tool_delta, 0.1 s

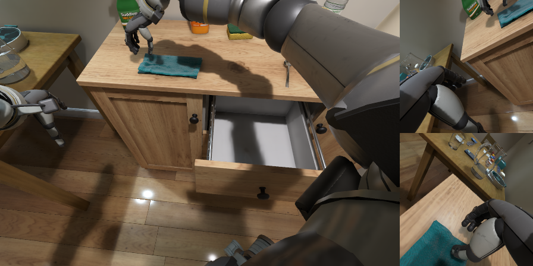R -181 331 532, 0 100 0, -99 0 14, 34, tips 13 16 105, 18 63 105, 3 63 105, -10 62 102, -24 64 92. L -301 315 234, -2 100 4, 37 4 -93, 81, tips 13 10 103, 18 -89 104, 3 -89 105, -11 -90 102, -24 -88 86. Camera 1185, 0 83 55, 100 0 0

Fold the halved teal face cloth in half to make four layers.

R501497500t500500500i500501500m500500500r500500500l500500500 L500500500
